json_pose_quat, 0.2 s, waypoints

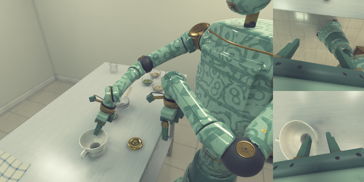R 605 -196 78, 44 -5 -89, -49 -85 -20, 42. L 343 31 188, 0 -1 -100, -79 -61 1, 102. Camera 653 512 729, -28 -79 -54, -93 36 -4
{"right": {"position": [0.605, -0.196, 0.078], "rotation": [0.041, -0.934, 0.273, -0.226], "gripper": 0.042}, "left": {"position": [0.343, 0.031, 0.188], "rotation": [0.004, 0.898, -0.441, 0.000], "gripper": 0.102}}

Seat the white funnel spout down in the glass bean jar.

{"right": {"position": [0.604, -0.196, 0.079], "gripper": 0.002}, "left": {"position": [0.343, 0.032, 0.188], "rotation": [0.003, 0.898, -0.440, 0.000]}}
